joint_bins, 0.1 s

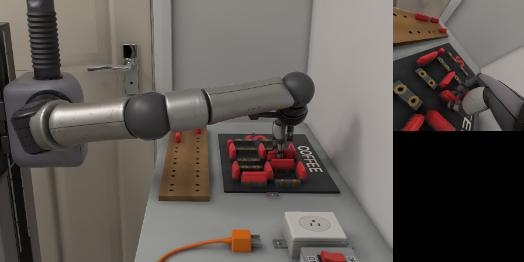R joints 107 34 76 54 -41 -79 -68, 590 -124 23, 0 3 -100, 9 100 3, 9, tips 12 26 105, 19 47 106, 5 48 105, -9 37 47. Torso joints 601. Base. Camera 364 -1133 426, 3 94 -33, 100 -3 0

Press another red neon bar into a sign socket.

129 127 128 127 128 127 128 0 128 128 128 128 128 128 128 128 128 128 128 128 128 128 128 128
